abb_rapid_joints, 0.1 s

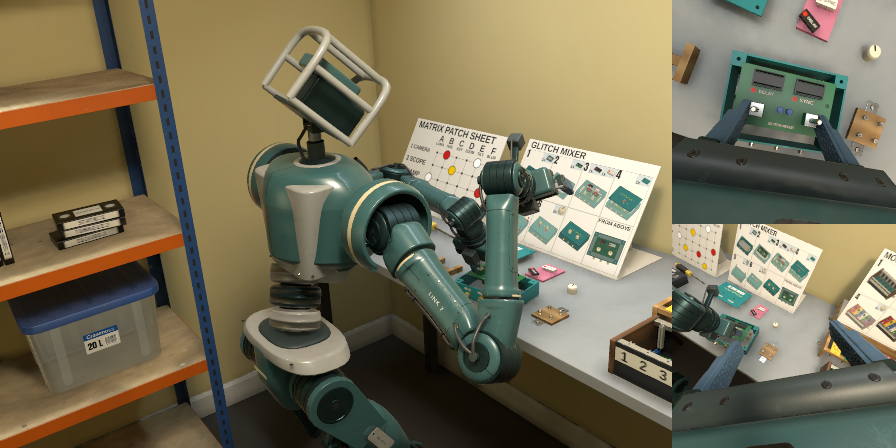R joints -9 59 69 140 -80 90 -15, 319 -345 346, 81 35 -48, 55 -75 37, 110. L joints 76 -7 -91 92 -130 100 106, 414 -112 72, 46 8 -88, 17 -98 0, 81. Torso joints 372. Base. Camera -654 -1226 828, 47 80 -37, 84 -53 -9
T_ROB_R: MoveAbsJ [-8.8,58.7,68.7,140.3,-79.9,89.6,-15.0], vmax, fine, tool0;
T_ROB_R: g_MoveTo 110.0;
T_ROB_L: MoveAbsJ [76.1,-7.2,-90.7,91.9,-130.3,100.1,106.2], vmax, fine, tool0;
T_ROB_L: g_MoveTo 81.0;
Set_torso [371.7];
Set_base [0.0,0.0,0.0];

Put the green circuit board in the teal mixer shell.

T_ROB_R: MoveAbsJ [-8.8,58.6,68.7,140.2,-79.8,89.6,-15.0], vmax, fine, tool0;
T_ROB_L: MoveAbsJ [75.9,-7.8,-90.8,91.2,-130.6,99.7,106.1], vmax, fine, tool0;
T_ROB_L: g_MoveTo 71.0;
Set_base [-0.1,0.1,0.0];
